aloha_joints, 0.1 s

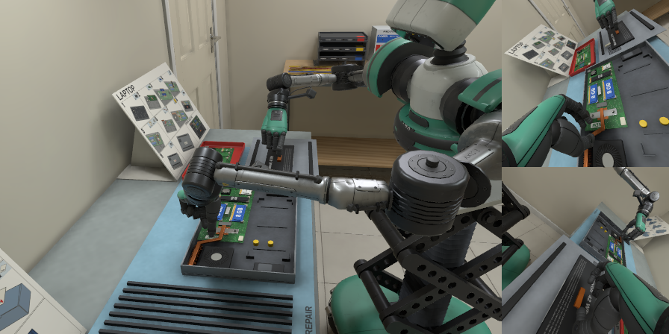R joints 32 73 -21 123 99 -69 -41, 419 -216 849, 1 0 -100, 25 97 0, 29, tips 16 16 107, 16 77 108, 6 43 74, -10 40 66, -22 39 60. L joints 96 36 -83 61 117 -70 -61, 636 152 867, -1 -3 -100, -18 98 -3, 16, tips 15 -31 124, 24 -62 126, 6 -62 126, -10 -40 66, -21 -39 59. Torso joints 176. Base. Camera 606 769 1330, -9 -88 -47, -99 11 -2
[1.667, 0.632, -1.441, 1.060, 2.043, -1.227, -1.071, 0.17, 0.015, -0.031, 0.124, 0.024, -0.062, 0.126, 0.006, -0.062, 0.126, -0.010, -0.040, 0.066, -0.021, -0.039, 0.059, 0.557, 1.272, -0.370, 2.138, 1.730, -1.196, -0.714, 0.30, 0.016, 0.016, 0.107, 0.016, 0.077, 0.108, 0.006, 0.043, 0.074, -0.010, 0.040, 0.066, -0.022, 0.039, 0.060, 0.176, 0.000, 0.000, 0.000]

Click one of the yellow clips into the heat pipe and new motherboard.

[1.667, 0.632, -1.442, 1.061, 2.043, -1.226, -1.070, 0.20, 0.015, -0.026, 0.126, 0.023, -0.069, 0.127, 0.006, -0.059, 0.123, -0.010, -0.041, 0.066, -0.021, -0.039, 0.060, 0.557, 1.272, -0.370, 2.138, 1.730, -1.196, -0.715, 0.30, 0.016, 0.016, 0.106, 0.016, 0.077, 0.108, 0.006, 0.043, 0.074, -0.010, 0.040, 0.066, -0.021, 0.039, 0.060, 0.176, 0.000, 0.000, 0.000]
